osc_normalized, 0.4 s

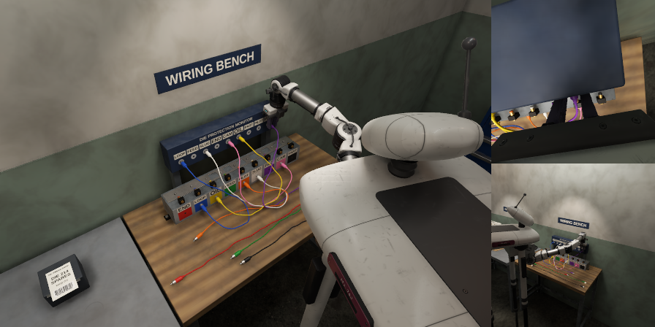R 924 13 1074, 16 7 -98, 37 -93 0, 24. Base. Camera -212 439 1872, 73 -19 -65, -26 -97 -1

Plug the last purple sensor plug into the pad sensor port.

[-0.297, -0.122, 0.154, 0.002, -0.002, -0.161, 0.56, 0.000, 0.000, 0.000]
